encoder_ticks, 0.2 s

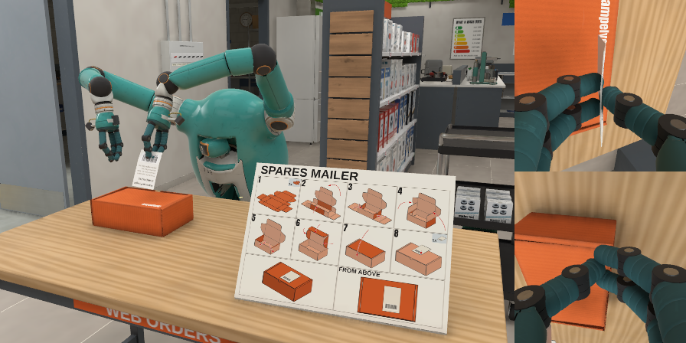R joints 145 86 -106 113 116 -69 -135, 491 -209 181, 14 23 -96, -98 -7 -16, 0, tips 0 -5 144, 12 3 146, -12 3 146. L joints 154 44 -106 98 -81 67 84, 555 -9 216, 47 -1 -88, 88 1 47, 0, tips 0 8 145, 12 -6 147, -12 -5 146. Torso joints 380. Base. Camera 1717 843 501, -89 -39 -24, -39 92 -1
3696,3030,840,3334,3366,1265,514,0,0,-5,144,12,3,146,-12,3,146,3799,2543,841,3165,1127,2807,2999,0,0,8,145,12,-6,147,-12,-5,146,380,0,0,2048

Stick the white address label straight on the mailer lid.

3698,3028,840,3335,3366,1264,518,0,0,-4,144,12,3,146,-12,3,146,3799,2547,840,3169,1126,2806,2999,0,0,2,142,12,-1,145,-12,2,143,380,0,-10,2048
